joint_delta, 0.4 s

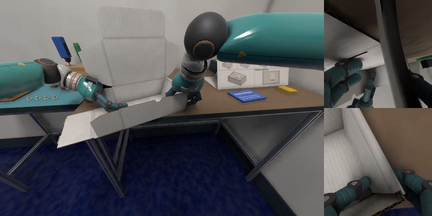R joints 63 41 -61 104 -145 83 -17, 532 -114 833, 51 -3 -86, -4 -100 1, 28, tips 0 -19 144, 12 24 146, -12 29 146. L joints 53 33 -29 54 -73 72 -13, 567 98 832, 4 -87 -49, 96 -11 27, 58, tips 0 42 145, 12 -31 145, -12 -34 147. Torso joints 474. Base. Head -6 35. Camera 193 -9 1043, 82 -8 -57, -10 -99 0

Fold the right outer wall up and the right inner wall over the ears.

R498494487474448449490486t500497501i500499500m500497500 L502491491496490502482484t500483499i500490503m500500500 T499 B500500500
